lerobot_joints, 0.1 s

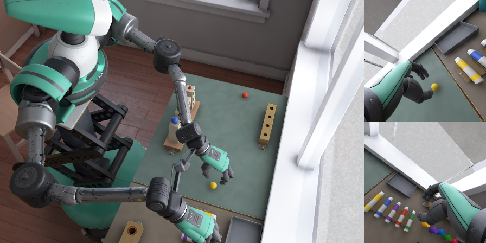R joints 96 67 -72 81 77 -65 14, 641 -417 192, 0 0 -100, 100 1 0, 41, tips 16 19 124, 24 75 125, 6 75 125, -10 41 66, -21 39 59. L joints 94 -11 -90 52 47 -72 71, 627 -159 65, 0 1 -100, -100 0 0, 37, tips 15 -21 124, 24 -73 125, 7 -73 125, -10 -41 66, -21 -39 59. Torso joints 165. Base. Camera 708 -805 1157, -19 60 -78, 95 31 1
{"right_j1.pos": 96.3, "right_j2.pos": 67.0, "right_j3.pos": -71.9, "right_j4.pos": 81.2, "right_j5.pos": 76.9, "right_j6.pos": -65.0, "right_j7.pos": 14.0, "right_grip.pos": 43, "right_thumb_x.pos": 15.5, "right_thumb_y.pos": 18.6, "right_thumb_z.pos": 124.4, "right_index_x.pos": 24.0, "right_index_y.pos": 74.6, "right_index_z.pos": 125.3, "right_middle_x.pos": 5.9, "right_middle_y.pos": 75.3, "right_middle_z.pos": 125.4, "right_ring_x.pos": -10.0, "right_ring_y.pos": 40.6, "right_ring_z.pos": 65.9, "right_little_x.pos": -21.1, "right_little_y.pos": 39.1, "right_little_z.pos": 59.2, "left_j1.pos": 93.8, "left_j2.pos": -11.3, "left_j3.pos": -89.8, "left_j4.pos": 52.2, "left_j5.pos": 46.6, "left_j6.pos": -71.6, "left_j7.pos": 70.7, "left_grip.pos": 39, "left_thumb_x.pos": 15.1, "left_thumb_y.pos": -20.8, "left_thumb_z.pos": 124.3, "left_index_x.pos": 23.9, "left_index_y.pos": -72.7, "left_index_z.pos": 125.2, "left_middle_x.pos": 6.7, "left_middle_y.pos": -72.9, "left_middle_z.pos": 124.9, "left_ring_x.pos": -9.6, "left_ring_y.pos": -40.6, "left_ring_z.pos": 65.6, "left_little_x.pos": -21.4, "left_little_y.pos": -38.7, "left_little_z.pos": 59.1, "t1.pos": 164.7, "forward.pos": 0.0, "left.pos": 0.0, "turn_left.pos": 0.0}

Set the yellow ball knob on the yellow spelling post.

{"right_j1.pos": 96.3, "right_j2.pos": 67.0, "right_j3.pos": -71.9, "right_j4.pos": 81.2, "right_j5.pos": 76.9, "right_j6.pos": -65.0, "right_j7.pos": 14.0, "right_grip.pos": 43, "right_thumb_x.pos": 15.6, "right_thumb_y.pos": 18.8, "right_thumb_z.pos": 124.4, "right_index_x.pos": 24.0, "right_index_y.pos": 74.7, "right_index_z.pos": 125.2, "right_middle_x.pos": 5.9, "right_middle_y.pos": 75.3, "right_middle_z.pos": 125.4, "right_ring_x.pos": -10.0, "right_ring_y.pos": 40.6, "right_ring_z.pos": 66.0, "right_little_x.pos": -20.9, "right_little_y.pos": 39.2, "right_little_z.pos": 59.1, "left_j1.pos": 93.0, "left_j2.pos": -11.3, "left_j3.pos": -90.2, "left_j4.pos": 52.0, "left_j5.pos": 45.9, "left_j6.pos": -70.9, "left_j7.pos": 71.1, "left_grip.pos": 38, "left_thumb_x.pos": 15.2, "left_thumb_y.pos": -20.9, "left_thumb_z.pos": 124.3, "left_index_x.pos": 23.9, "left_index_y.pos": -71.9, "left_index_z.pos": 125.2, "left_middle_x.pos": 6.7, "left_middle_y.pos": -73.0, "left_middle_z.pos": 124.8, "left_ring_x.pos": -9.6, "left_ring_y.pos": -40.6, "left_ring_z.pos": 65.7, "left_little_x.pos": -21.1, "left_little_y.pos": -38.7, "left_little_z.pos": 58.6, "t1.pos": 164.8, "forward.pos": 0.0, "left.pos": 0.0, "turn_left.pos": 0.0}
